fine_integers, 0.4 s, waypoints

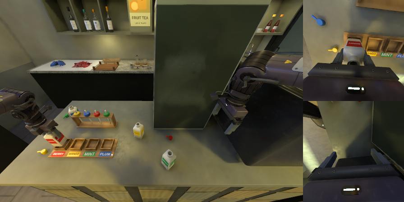R 463 -339 262, 0 0 -100, 100 -3 0, 110. L 474 572 117, 0 -1 -100, 0 -100 1, 54. Base. Camera 142 2 647, 78 0 -63, 0 -100 0
46337,-33880,26191,22543,21854,-38,11000,47351,57234,11694,31360,20,48,5355,0,0,0

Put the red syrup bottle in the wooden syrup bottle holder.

46322,-33985,26194,22444,21945,-12,11000,47364,57077,11402,31432,159,13,4764,24,-13,-2
